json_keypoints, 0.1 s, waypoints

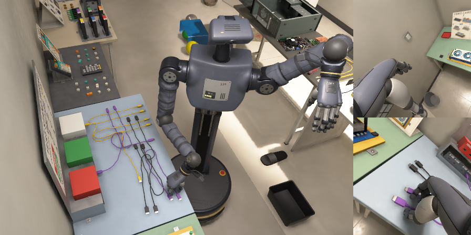R 431 -136 16, 6 4 -100, 57 -82 0, 15, tips 15 26 125, 15 68 126, 7 43 75, -10 40 66, -21 39 60. L 451 302 704, 0 0 -100, -100 0 0, 96, tips 15 12 123, 21 -106 124, 4 -106 125, -13 -107 122, -28 -104 102. Base. Camera 1191 -116 1423, -67 -4 -74, -11 99 5
{"right": {"points": [424.7, -140.5, 135.4, 421.5, -121.5, 15.7, 441.4, -150.1, 15.7], "thumb": [15.1, 25.6, 124.6], "index": [14.9, 67.6, 125.9], "middle": [6.5, 43.4, 74.6], "ring": [-9.8, 40.0, 65.8], "little": [-21.1, 39.3, 59.7]}, "left": {"points": [451.0, 302.2, 823.6, 393.0, 302.2, 703.6, 509.0, 302.2, 703.6], "thumb": [15.0, 12.0, 123.1], "index": [21.1, -105.7, 124.2], "middle": [4.0, -106.2, 125.3], "ring": [-12.6, -106.9, 121.5], "little": [-28.2, -104.4, 102.2]}, "base": [0.0, 0.0, 0.000]}

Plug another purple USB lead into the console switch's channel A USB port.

{"right": {"points": [426.3, -132.5, 135.2, 422.9, -113.3, 15.5, 443.1, -142.2, 15.5], "thumb": [15.2, 25.4, 124.7], "index": [14.7, 68.0, 125.9], "middle": [6.5, 43.3, 74.5], "ring": [-9.9, 39.8, 66.4], "little": [-20.6, 39.5, 59.7]}, "left": {"points": [450.9, 302.3, 823.7, 392.9, 302.3, 703.7, 508.9, 302.3, 703.7]}, "base": [0.1, 0.0, 0.001]}
